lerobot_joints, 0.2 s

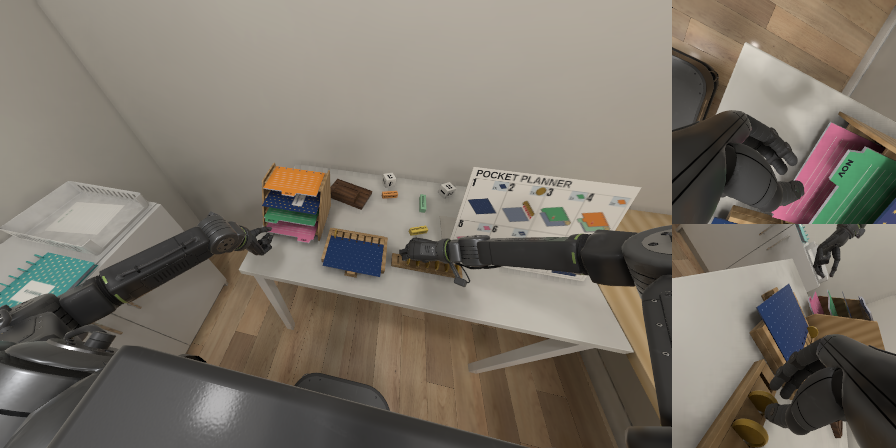R joints 87 36 -139 83 -156 -17 -155, 530 -140 846, 37 12 -92, -4 99 11, 12, tips 12 27 105, 20 51 105, 6 52 105, -8 33 55, -18 33 50. L joints 5 62 -28 112 47 -51 -165, 495 309 900, 88 -32 -35, 33 -13 94, 14, tips 13 -26 104, 20 -53 105, 5 -53 105, -9 -34 55, -18 -33 50. Torso joints 802. Base. Camera 128 16 1467, 61 13 -78, 20 -98 0
{"right_j1.pos": 86.9, "right_j2.pos": 35.7, "right_j3.pos": -138.6, "right_j4.pos": 83.1, "right_j5.pos": -156.2, "right_j6.pos": -17.5, "right_j7.pos": -155.5, "right_grip.pos": 15, "right_thumb_x.pos": 12.1, "right_thumb_y.pos": 27.3, "right_thumb_z.pos": 104.6, "right_index_x.pos": 20.3, "right_index_y.pos": 51.5, "right_index_z.pos": 105.0, "right_middle_x.pos": 5.5, "right_middle_y.pos": 51.9, "right_middle_z.pos": 105.0, "right_ring_x.pos": -8.4, "right_ring_y.pos": 33.3, "right_ring_z.pos": 55.1, "right_little_x.pos": -18.1, "right_little_y.pos": 33.0, "right_little_z.pos": 50.2, "left_j1.pos": 5.4, "left_j2.pos": 61.5, "left_j3.pos": -27.6, "left_j4.pos": 111.6, "left_j5.pos": 47.3, "left_j6.pos": -51.4, "left_j7.pos": -164.8, "left_grip.pos": 17, "left_thumb_x.pos": 12.7, "left_thumb_y.pos": -26.0, "left_thumb_z.pos": 104.5, "left_index_x.pos": 19.8, "left_index_y.pos": -52.8, "left_index_z.pos": 105.3, "left_middle_x.pos": 5.2, "left_middle_y.pos": -52.6, "left_middle_z.pos": 105.3, "left_ring_x.pos": -8.7, "left_ring_y.pos": -33.8, "left_ring_z.pos": 55.4, "left_little_x.pos": -18.2, "left_little_y.pos": -33.1, "left_little_z.pos": 50.0, "t1.pos": 802.3, "forward.pos": 0.0, "left.pos": 0.0, "turn_left.pos": 0.0}

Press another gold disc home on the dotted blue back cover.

{"right_j1.pos": 85.9, "right_j2.pos": 35.6, "right_j3.pos": -138.0, "right_j4.pos": 82.4, "right_j5.pos": -156.3, "right_j6.pos": -17.5, "right_j7.pos": -156.0, "right_grip.pos": 15, "right_thumb_x.pos": 12.2, "right_thumb_y.pos": 27.1, "right_thumb_z.pos": 104.5, "right_index_x.pos": 20.3, "right_index_y.pos": 51.6, "right_index_z.pos": 105.0, "right_middle_x.pos": 5.5, "right_middle_y.pos": 52.0, "right_middle_z.pos": 105.0, "right_ring_x.pos": -8.4, "right_ring_y.pos": 33.4, "right_ring_z.pos": 54.3, "right_little_x.pos": -17.9, "right_little_y.pos": 33.1, "right_little_z.pos": 50.3, "left_j1.pos": 5.3, "left_j2.pos": 61.5, "left_j3.pos": -27.6, "left_j4.pos": 111.6, "left_j5.pos": 47.2, "left_j6.pos": -51.3, "left_j7.pos": -164.8, "left_grip.pos": 17, "left_thumb_x.pos": 12.7, "left_thumb_y.pos": -26.4, "left_thumb_z.pos": 104.5, "left_index_x.pos": 19.8, "left_index_y.pos": -51.9, "left_index_z.pos": 105.5, "left_middle_x.pos": 5.2, "left_middle_y.pos": -53.0, "left_middle_z.pos": 105.3, "left_ring_x.pos": -8.8, "left_ring_y.pos": -33.8, "left_ring_z.pos": 55.3, "left_little_x.pos": -18.0, "left_little_y.pos": -33.1, "left_little_z.pos": 50.1, "t1.pos": 802.4, "forward.pos": 0.0, "left.pos": -0.1, "turn_left.pos": 0.0}
